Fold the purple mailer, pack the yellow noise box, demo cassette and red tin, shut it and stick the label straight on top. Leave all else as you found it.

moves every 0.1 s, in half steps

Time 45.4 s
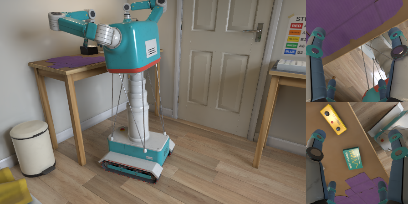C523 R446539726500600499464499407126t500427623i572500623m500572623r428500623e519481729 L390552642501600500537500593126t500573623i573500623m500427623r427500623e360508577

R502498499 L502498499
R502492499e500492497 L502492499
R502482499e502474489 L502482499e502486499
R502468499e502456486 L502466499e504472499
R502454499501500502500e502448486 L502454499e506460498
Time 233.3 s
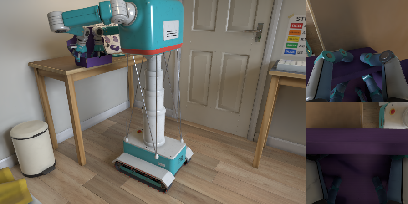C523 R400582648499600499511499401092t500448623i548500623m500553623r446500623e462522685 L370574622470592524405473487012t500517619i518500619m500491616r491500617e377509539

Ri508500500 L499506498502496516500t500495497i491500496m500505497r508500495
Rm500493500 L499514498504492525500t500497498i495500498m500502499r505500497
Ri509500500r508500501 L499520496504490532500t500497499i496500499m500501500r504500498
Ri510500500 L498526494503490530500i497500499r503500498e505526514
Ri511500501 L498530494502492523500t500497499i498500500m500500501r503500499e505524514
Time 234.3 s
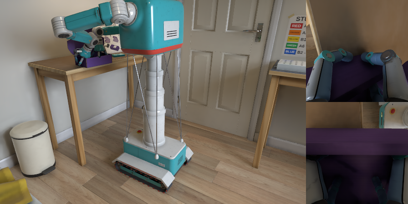C523 R400582648499600499510499401090t500448623i553500623m500552623r447500623e462522685 L370580621444580523417448479018t500519620i519500620m500488618r488500619e379515543

Rr509500501
Lm500499500r501500499
hold
Ri508500499 Lr501500500
Ri507500499 Li501500501
Rm500494500r509500501 Lm500499501
Ri506500499r510500501 L494520499
L494522499
Ri505500500r510500502 L496524498
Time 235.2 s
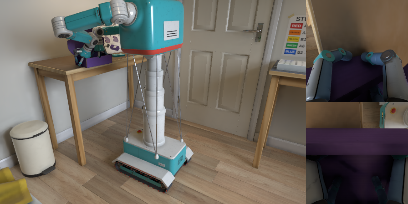C523 R400582648498600499510499401089t500448623i554500623m500551623r447500623e462522686 L370580621445580522417449479020t500519620i520500620m500486619r488500619e379515544

L497526500
Ri504500500m500495501
hold
Ri503500500m500497500r511500501
hold
Ri502500500m500498500
hold
Ri501500500m500499500
L494516499
R508522507m500500501 L493508498
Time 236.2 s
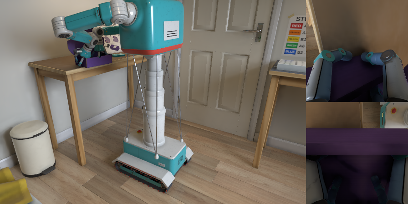C523 R400582648498600499510499401088t500448623i554500623m500549623r448500623e462522686 L370580621446581522416449479020t500519620i520500620m500486619r488500619e379515544

R508512507i500500501m500501501 L493498498504502502500
R508498507i499500500r512500501 L493488498503502498500t500501500
R506466505m500501501 L492484496500502490500t500497500i496500499m500504499r505500499
R505432504m500501500r507500500 L494486495498504484500r506500498
R508414501r497500500 L492490493496504481500i497500499
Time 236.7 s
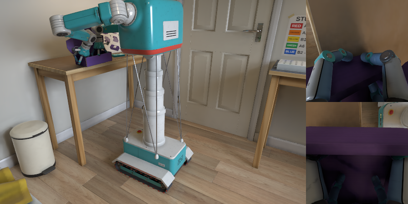C523 R400575648500600499510499401088t500449623i551500624m500551624r458500624e461518687 L370577622453585523412456482019t500517620i518500620m500486620r487500621e378512542

R514412502r491500499 L491496492493504478500
R530420497t500498500r491500499 L486500488492504476500
R551432494t500497500i507500499 L481504484490502477500e497484492
R556448498 L480502497493502480500t500497500i498500500m500506498r507500498
R552466513i503500500r498500500 L486494518496502485500t500499501i500500501m500500501r501500501
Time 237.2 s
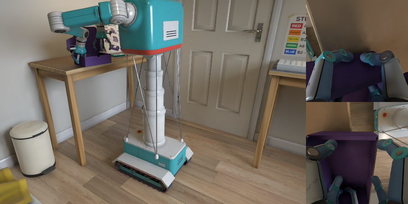C523 R408557646500600500510500401090t500448623i552500623m500551624r449500623e463511693 L368577621473594520404475487015t500517620i518500620m500489619r489500620e377508541

R544482539t500501500i499500500e531484554 L480496530
R536492558t500501500e536484558 L472496533499496498500i499500500
R531496567m500501500 L471496534500494500500t500497499i496500499m500503500r504500499
R533498568 L469496536
R533496568 L469498536500496500500m500503499r505500498
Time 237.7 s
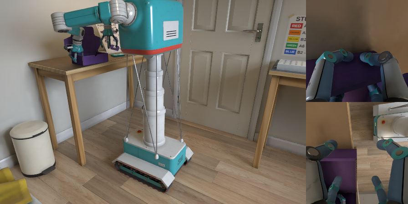C523 R418555662500600500510500401090t500449623i552500623m500551624r448500623e472509708 L360577630475595519404478485015t500517621i518500621m500489621r489500622e378509550

R532496566 L469498536500494500500t500497499
R531496567 L469498536501494502500t500496499i495500498m500503499r506500498
R532498566 L471496534501496502500t500497499i496500498m500501499r504500498
R527498552 L479496528
R518496537 L484496519500498500500t500497498i495500497m501502499r506500497
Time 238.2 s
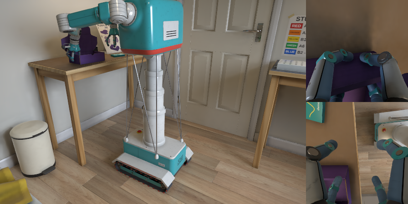C523 R426555679500600500510500401090t500449623i552500623m500552624r448500623e485509719 L352577639474595518404478482014t500516622i518500621m500489620r489500622e380510560

R509496518 L490498510t500497499i496500499m501501500r504500498
Li496500498m501502500r505500497
R502498499 Lm501501500r504500498
Lm501501500
Lm501501500
Lm501501500
L503496498m501501499
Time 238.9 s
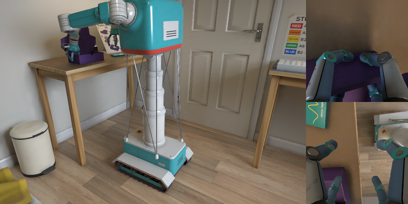C523 R426555681500600500510500401090t500449623i552500623m500552624r448500623e486508721 L351577641474595518404478481014t500516622i517500621m500489621r489500622e381510562

R503496498 Lm501501499
L503496498m501501500
Lm501501500
L502496499m501501500
Lm502501499
Lt500499499i498500499m501501499r502500499
Lt500501500i500500501m500500501r501500500
Lt500502500i502500500m500498500r498500500
Lt500503500i503500500m500497500r497500500
Lt500504500i504500500m500495500r496500500
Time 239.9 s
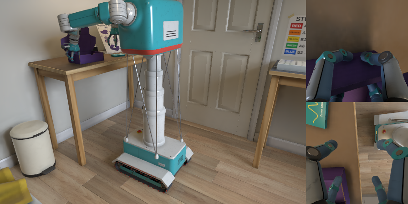C523 R427555681500600500510500401090t500449623i552500623m500552624r448500623e487508721 L351577640474595518404478481018t500518622i519500621m500487621r487500622e381510562

Lt500508500i509500501m500488501r487500500
Lt500514501i517500502m500481502r479500501
Lt500512501i513500502r482500501
Lt500508501i507500501m500488501
Li502500500
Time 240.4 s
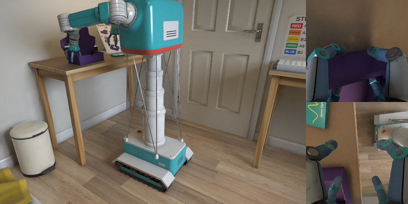C523 R427555681500600500510500401090t500449623i552500623m500552624r448500623e487508721 L351576640474595518404478481051t500533623i534500623m500468623r467500623e381510562

hold
Lt500501500
L502496499
hold
L503494498
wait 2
L502496499
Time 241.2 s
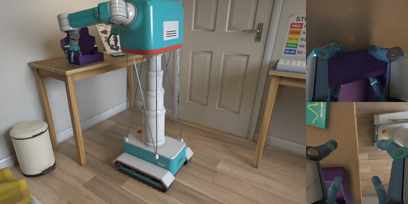C523 R427555681500600500510500401090t500449623i552500623m500552624r448500623e487508721 L351576640474595518404478481056t500535623i534500623m500466623r466500623e380510562

L502494499
hold
hold
hold
L504486495496500495500t500508500i509500500m500492500r491500500
L506474491490500487500t500517500i517500500m500483500r483500500
